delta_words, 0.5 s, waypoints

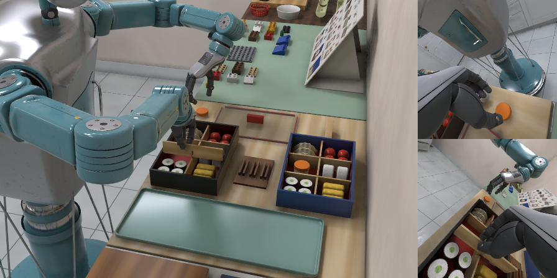R -68 704 1041, 1 100 7, 28 -7 96, 0, tips 15 38 124, 21 52 126, 4 54 125. L -30 724 1323, -1 100 0, 76 1 65, 48, tips 15 -15 125, 21 -79 126, 4 -78 125. Base. Camera 1590, 0 55 83, 100 1 0

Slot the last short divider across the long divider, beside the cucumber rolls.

R down 11 tipaway 0t501508497i499494498m500497498 L open 1t500500500i500500500m500500500 B500500500
